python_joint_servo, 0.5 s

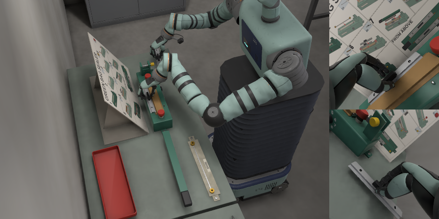R joints 9 42 0 131 64 -105 61, 429 -307 44, 0 0 -100, 100 0 0, 3, tips 13 31 105, 16 46 106, 3 45 105. L joints 72 19 -56 90 64 -112 108, 547 -36 84, 0 0 -100, -100 0 0, 22, tips 13 -22 105, 18 -57 106, 4 -57 105. Torso joints 214. Base. Camera 743 1011 1245, -16 -62 -76, -96 28 -3
right.servo_j([0.161, 0.727, 0.006, 2.279, 1.109, -1.825, 1.057])
right.gripper.move(0.003)
right.move_thumb(0.013, 0.031, 0.105)
right.move_index(0.016, 0.046, 0.106)
right.move_middle(0.003, 0.045, 0.105)
left.servo_j([1.249, 0.329, -0.971, 1.575, 1.111, -1.954, 1.877])
left.gripper.move(0.022)
left.move_thumb(0.013, -0.022, 0.105)
left.move_index(0.018, -0.057, 0.106)
left.move_middle(0.004, -0.057, 0.105)
torso.move(0.214)
base.move(0.000, 0.000, 0.000)

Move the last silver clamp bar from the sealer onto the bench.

right.servo_j([0.128, 0.698, -0.023, 2.249, 1.022, -1.745, 1.002])
right.gripper.move(0.000)
right.move_thumb(0.016, 0.048, 0.098)
right.move_index(0.016, 0.033, 0.101)
right.move_middle(0.004, 0.040, 0.103)
left.servo_j([1.249, 0.329, -0.971, 1.575, 1.110, -1.952, 1.877])
left.gripper.move(0.021)
